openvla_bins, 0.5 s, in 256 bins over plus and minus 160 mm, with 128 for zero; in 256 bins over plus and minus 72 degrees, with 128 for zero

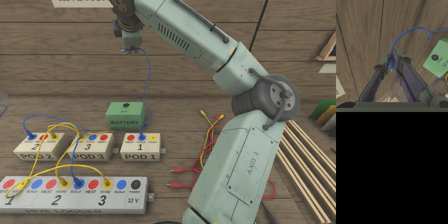R -132 -236 535, -21 4 98, 18 98 0, 11. Base. Head 0 40. Camera 501, 0 -76 -64

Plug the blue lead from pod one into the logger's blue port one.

128 128 128 129 128 128 0 77 144 128 128 128
